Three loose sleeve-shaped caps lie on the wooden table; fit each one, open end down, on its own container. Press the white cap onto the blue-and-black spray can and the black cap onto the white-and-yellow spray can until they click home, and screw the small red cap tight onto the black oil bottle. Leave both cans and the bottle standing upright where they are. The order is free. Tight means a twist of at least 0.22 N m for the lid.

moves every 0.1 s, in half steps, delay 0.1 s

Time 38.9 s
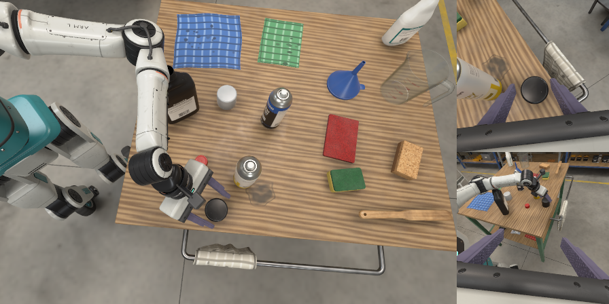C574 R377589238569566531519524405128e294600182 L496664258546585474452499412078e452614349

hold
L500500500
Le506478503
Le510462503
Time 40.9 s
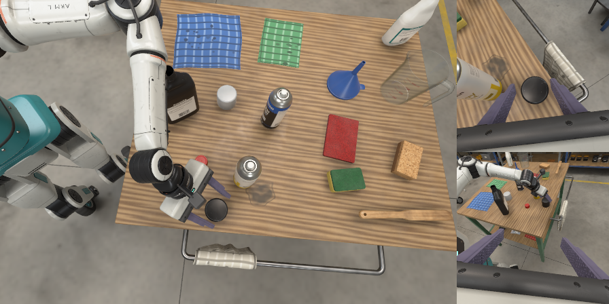C574 R377589238569566531519524405128e294600182 L496664258546585474452499412078e456591349

L499534496
L505538495
L506536497
L506528497
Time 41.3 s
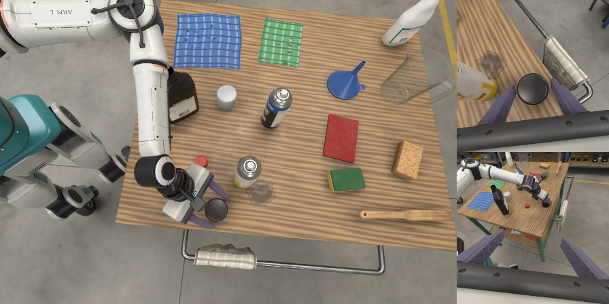C574 R377589238569566531519524405128e294600182 L496672258545586475451500413078e456593347

L502516498502500500500
hold
hold
L502498500498500500475
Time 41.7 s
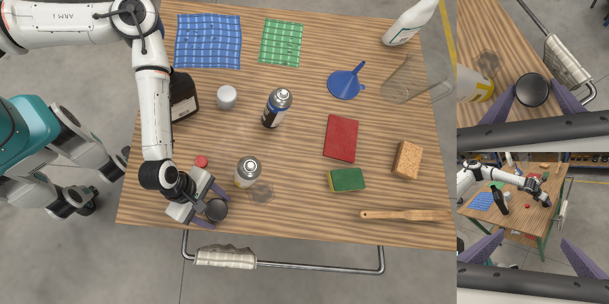C574 R377589238569566531519524405128e294600182 L496675257545586475451501413078e456595345

hold
L500500500500500500500
hold
hold
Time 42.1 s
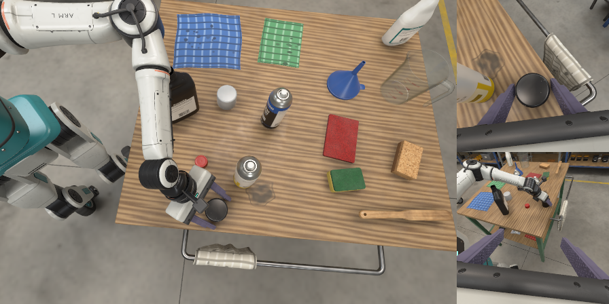C574 R377589238569566531519524405128e294600182 L496675257545586475451500413071e456595345

hold
hold
hold
hold
L500480500
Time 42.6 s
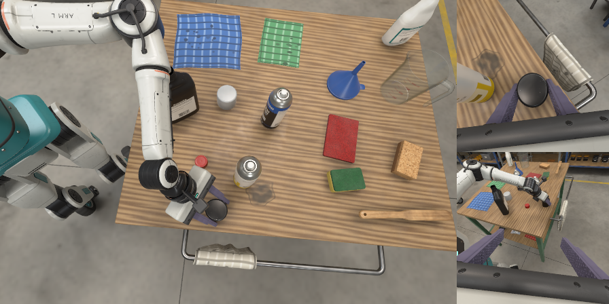C574 R377589238569566531519524405128e294600182 L496675257545586475451500413060e456595345

L502458500
Re500500500 L505434505500496500500e499472508
L507418505500494500500
L509408505502492500500
